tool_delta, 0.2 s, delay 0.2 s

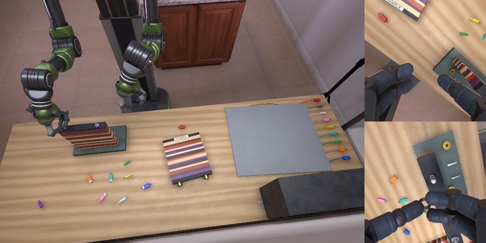R -510 769 386, 0 100 -1, 15 1 99, 2, tips 0 -10 130, 12 9 130, -12 8 131. L -202 715 467, 0 100 0, -75 0 -66, 31, tips 0 25 145, 12 -24 147, -12 -23 146. Base. Camera 1923, 0 88 47, 100 0 0

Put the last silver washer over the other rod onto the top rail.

R518515524512501500499t500504498i500498499m500496498 L500500500500500500499t500500500i500500500m500499500 B500500500
